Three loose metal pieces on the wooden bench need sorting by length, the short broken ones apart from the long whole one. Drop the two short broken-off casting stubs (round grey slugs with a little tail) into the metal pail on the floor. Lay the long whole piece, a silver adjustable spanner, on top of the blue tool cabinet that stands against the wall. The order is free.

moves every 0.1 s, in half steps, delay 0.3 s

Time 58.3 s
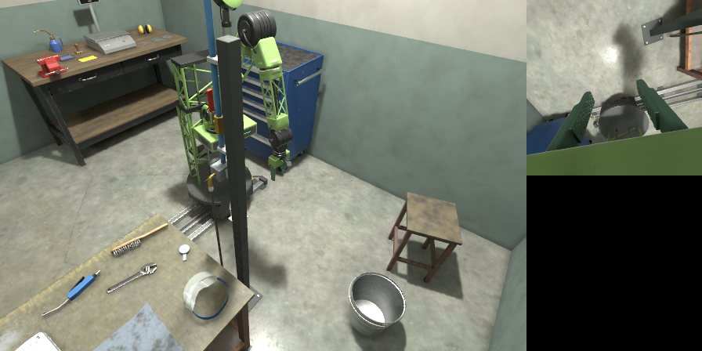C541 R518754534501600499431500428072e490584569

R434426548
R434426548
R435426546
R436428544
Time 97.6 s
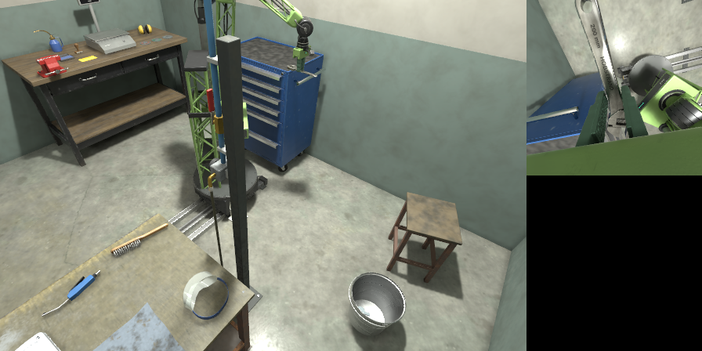C541 R553673680500600500439500420024e453553674

B503502568
B503501565
B503501562
B502502559
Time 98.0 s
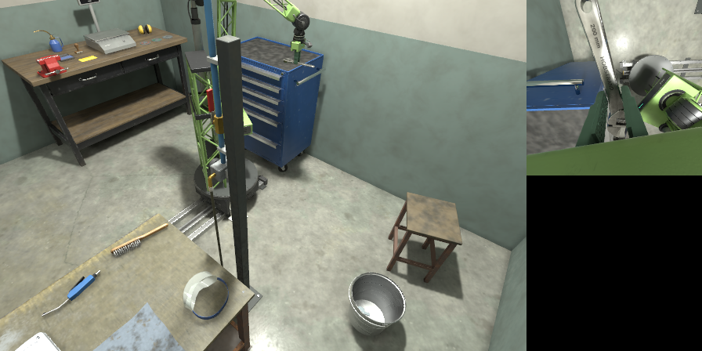C541 R550673705500600500456500410024e453553679

B502501556
B502500552
B502501548
B501501544
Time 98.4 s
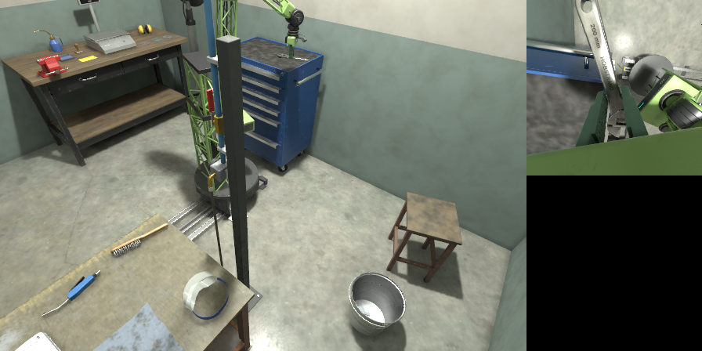C541 R542673730500600500476500403024e452553686

B501500541
B501500537
B501500532
B501500528
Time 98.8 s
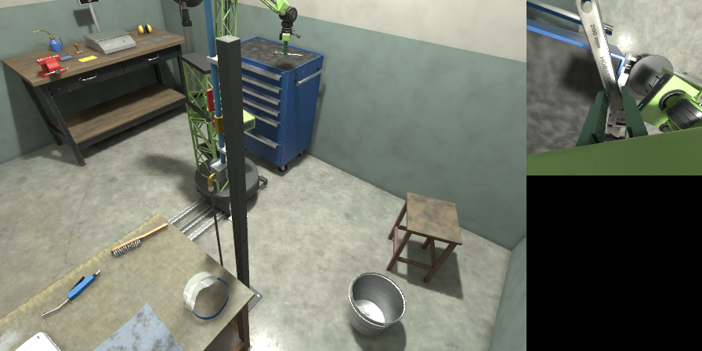C541 R533673745500600500489500401024e450553689

B501500524
B501500519
B500500514
B500500510
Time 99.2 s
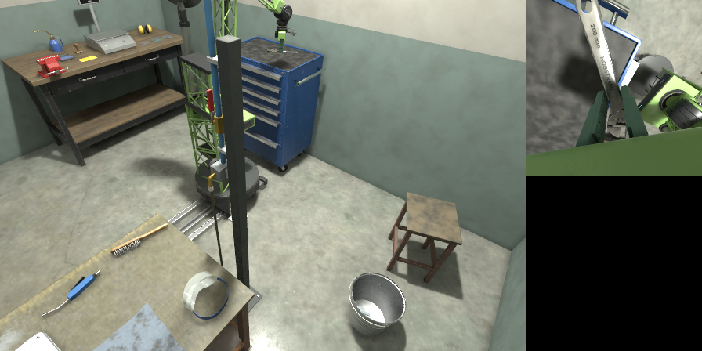C541 R527673754500600500497500400024e449553691

B500500506
hold
hold
hold
